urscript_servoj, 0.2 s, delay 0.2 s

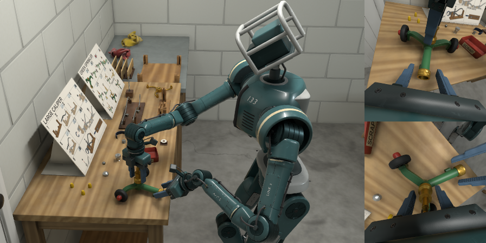R joints 60 -2 -52 59 44 -102 0, 541 -4 68, -1 0 -100, -71 70 1, 50. L joints 21 36 -57 117 5 -50 -140, 453 48 33, 70 -44 -57, -53 -85 1, 56. Torso joints 439. Base. Camera 540 1347 1111, -11 -86 -51, -99 12 1
servoj([1.0412, -0.0288, -0.9098, 1.0353, 0.7634, -1.7840, -0.0077]) # right
rq_move(140) # right
servoj([0.3621, 0.6226, -0.9901, 2.0445, 0.0883, -0.8642, -2.4460]) # left
rq_move(125) # left
set_torso([0.439])
set_base([0.000, 0.000, 0.0000])

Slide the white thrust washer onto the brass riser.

servoj([1.1580, 0.0251, -0.9823, 1.1217, 0.9134, -1.8574, -0.5289]) # right
servoj([0.4359, 0.6960, -0.9309, 2.2166, 0.2054, -1.0473, -2.4188]) # left
set_torso([0.438])
set_base([0.000, 0.000, 0.0002])
